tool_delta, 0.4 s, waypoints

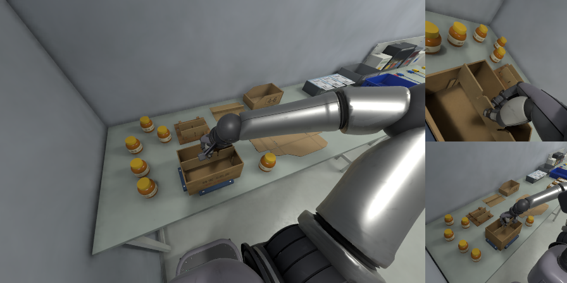R -16 425 295, 1 99 -14, -53 13 84, 0, tips 17 32 105, 18 44 104, 3 42 102, -8 34 56. Base. Camera 1354, 0 76 65, 100 0 0

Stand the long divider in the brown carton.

R498504532500500500501t500508498i500495498m500498499r500500500
